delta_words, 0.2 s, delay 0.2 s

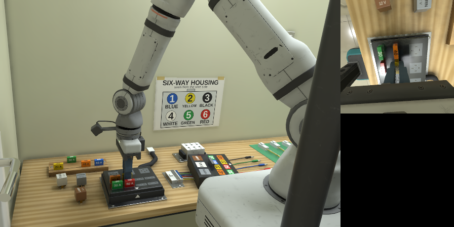R -96 432 763, 0 100 0, -36 0 93, 8. Base. Camera 488, 2 30 95, 100 -7 0

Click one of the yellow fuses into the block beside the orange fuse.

R down 9 tipaway 0 close 8 B500500500
